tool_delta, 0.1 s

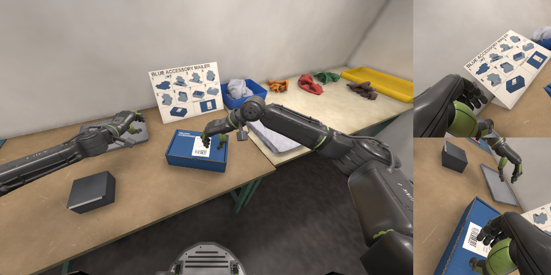R 27 440 375, -5 100 1, -97 -5 24, 31, tips 16 24 125, 21 69 126, 4 69 125, -12 70 122, -27 71 109. L -294 419 477, 10 81 58, -14 59 -79, 28, tips 15 -25 124, 21 -68 125, 3 -68 125, -12 -69 121, -27 -71 109. Base. Head 0 46. Camera 584, 0 72 69, 100 0 0

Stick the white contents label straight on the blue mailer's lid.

R492454482498501510500t499500500i500500500m500500500r500500500l499499500 L500500500500500500501t500500500i500501500m500500500r500501500l500500500 B500500500
